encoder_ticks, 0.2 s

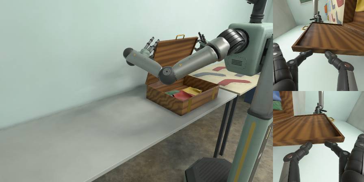R joints 37 49 -10 74 -82 48 9, 583 -265 404, 18 98 5, -28 1 96, 34, tips 0 -27 145, 23 102 129, 0 25 147, -23 103 129. L joints 36 49 -9 75 -82 48 10, 583 272 402, 20 -98 4, 27 1 -96, 33, tips 0 27 145, 23 -102 129, 0 -24 146, -23 -102 129. Torso joints 804. Base. Camera -361 1212 684, 70 -59 -41, -64 -77 2
2469,2604,1937,2894,1116,2597,2152,34,0,-27,145,23,102,129,0,25,147,-23,103,129,2457,2607,1951,2899,1117,2590,2162,33,0,27,145,23,-102,129,0,-24,146,-23,-102,129,804,0,0,2048

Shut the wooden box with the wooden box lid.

2414,2613,1962,2942,1125,2620,2104,40,0,-30,146,23,103,129,0,28,148,-23,103,129,2408,2610,1972,2946,1124,2615,2117,39,0,29,147,23,-103,129,0,-28,147,-23,-102,129,804,0,0,2048
